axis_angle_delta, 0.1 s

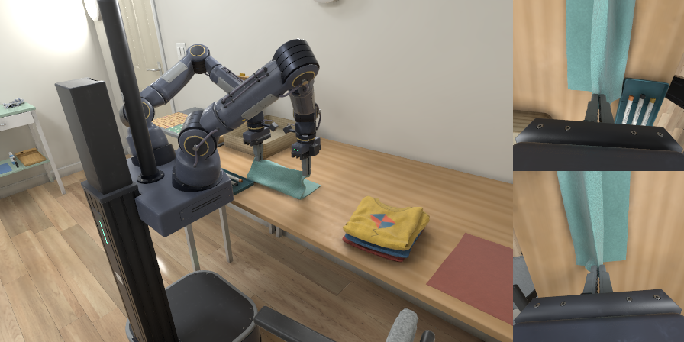R 414 -306 868, 0 0 -100, 100 4 0, 4. L 401 -73 867, 0 0 -100, -100 -4 0, 3. Base. Camera -445 -1000 1423, 60 67 -44, 72 -69 -8

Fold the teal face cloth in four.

right position: 1.3 0.1 -1.3; rotation: -0.99 -0.11 0.07 0.2; gripper: 0.0
left position: 1.4 0.2 -1.4; rotation: 0.76 0.12 0.64 0.2; gripper: 0.0
base: 0.0 0.0 0.0
